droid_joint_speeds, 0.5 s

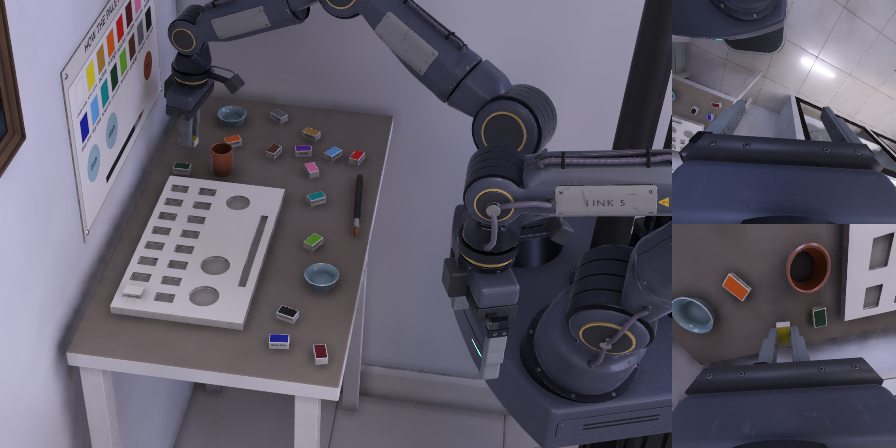R joints 36 52 0 52 -18 60 0, 538 -571 42, 7 -4 -100, 49 87 0, 18. L joints -28 -17 -12 123 -23 80 22, 261 240 270, 0 0 -100, 0 100 0, 110. Torso joints 529. Base. Camera 643 1154 1209, -17 -76 -62, -98 20 3

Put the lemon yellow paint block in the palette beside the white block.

[-0.44, -0.06, 0.00, 0.28, -0.12, 0.00, 0.42, 1.00, 0.00, 0.00, 0.00, 0.00, 0.00, 0.00, 0.00, 0.00, 0.000, 0.000, 0.000, 0.000]
